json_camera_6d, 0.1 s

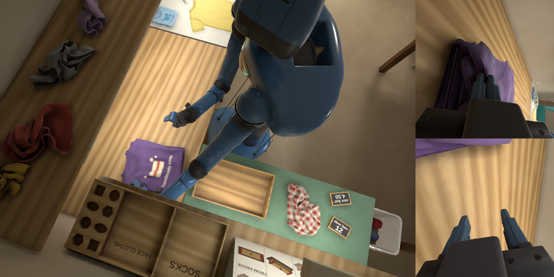R -216 -98 1338, -57 8 82, -79 -35 -51, 56. L -406 252 1295, -57 -49 66, 8 -83 -55, 6. Base. Camera 1398, 0 -27 -96
{"right": {"position": [-0.216, -0.098, 1.338], "rotation": [-0.243, 0.935, -0.259, -0.785, -0.346, -0.514], "gripper": 0.056}, "left": {"position": [-0.406, 0.252, 1.295], "rotation": [-0.818, 0.261, -0.512, 0.079, -0.831, -0.550], "gripper": 0.006}, "base": [0.000, 0.000, 0.000]}

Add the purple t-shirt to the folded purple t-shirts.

{"right": {"position": [-0.216, -0.098, 1.338], "rotation": [-0.243, 0.935, -0.259, -0.785, -0.346, -0.514], "gripper": 0.056}, "left": {"position": [-0.407, 0.258, 1.296], "rotation": [-0.814, 0.232, -0.532, 0.085, -0.859, -0.505], "gripper": 0.005}, "base": [0.000, 0.000, 0.000]}
